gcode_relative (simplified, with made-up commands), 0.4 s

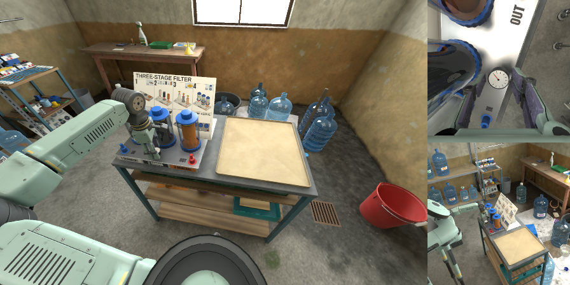R 706 182 76, 10 -3 -99, -99 6 -10, 52. Camera 237 -10 557, 70 -9 -70, -12 -99 0

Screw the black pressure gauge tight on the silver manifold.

G91 G1 X0.1 Y-0.2 Z0.0 A-2.3 B1.4 C25.3 S38.2
